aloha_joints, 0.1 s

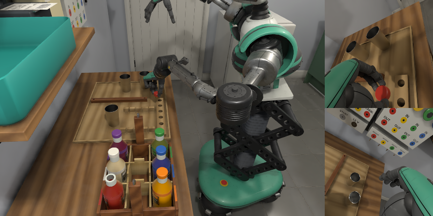R joints 126 25 -76 100 -99 100 -107, 484 -4 371, 0 0 -100, 100 0 0, 96, tips 15 -12 123, 21 106 124, 4 106 125, -13 107 122, -28 104 102. L joints 78 68 -73 122 77 -54 6, 475 153 89, 0 0 -100, -67 74 0, 21, tips 15 -29 124, 24 -65 125, 6 -64 125, -10 -40 59, -21 -40 54. Torso joints 192. Base. Camera 299 1026 641, 14 -80 -58, -99 -17 0
[1.369, 1.192, -1.269, 2.129, 1.351, -0.946, 0.100, 0.22, 0.015, -0.029, 0.124, 0.024, -0.065, 0.125, 0.006, -0.064, 0.125, -0.010, -0.040, 0.059, -0.021, -0.040, 0.054, 2.198, 0.437, -1.330, 1.741, -1.732, 1.749, -1.875, 1.00, 0.015, -0.012, 0.123, 0.021, 0.106, 0.124, 0.004, 0.106, 0.125, -0.013, 0.107, 0.122, -0.028, 0.104, 0.102, 0.192, 0.000, 0.000, 0.000]

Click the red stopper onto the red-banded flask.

[1.390, 1.293, -1.215, 2.111, 1.439, -0.977, 0.063, 0.06, 0.017, -0.044, 0.119, 0.023, -0.057, 0.123, 0.005, -0.056, 0.122, -0.010, -0.041, 0.058, -0.021, -0.040, 0.053, 2.198, 0.438, -1.330, 1.742, -1.732, 1.749, -1.875, 1.00, 0.015, -0.012, 0.123, 0.021, 0.106, 0.124, 0.004, 0.106, 0.125, -0.013, 0.107, 0.122, -0.028, 0.104, 0.102, 0.192, 0.000, 0.000, 0.000]
